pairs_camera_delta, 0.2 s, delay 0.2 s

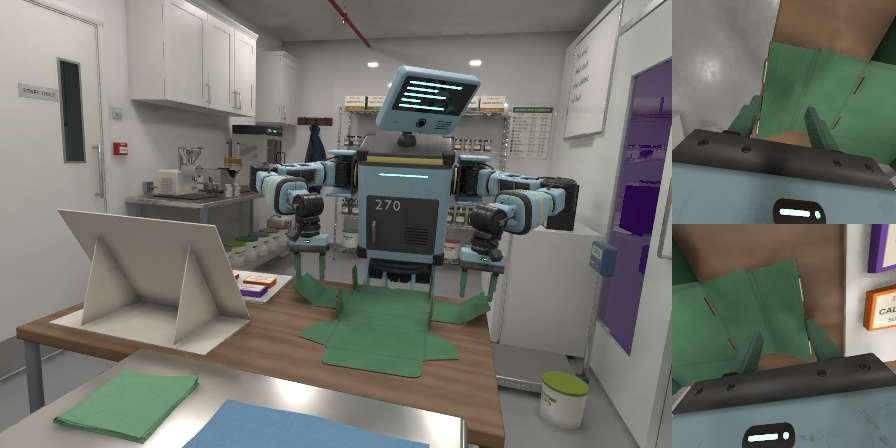R -76 151 1212, 2 99 15, -97 -1 24, 61. L 379 191 1107, -9 98 19, -97 -13 21, 61. Base. Camera 1280, 4 -98 -17

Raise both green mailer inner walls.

R: position x=-28 y=+37 z=+13 rotation rx=-0.1 ry=+0.1 rz=-1.2 grip=-1 | L: position x=+25 y=+42 z=+1 rotation rx=+0.3 ry=+0.2 rz=+1.3 grip=-1 | base forward=+0 left=+0 turn_left=+0.0
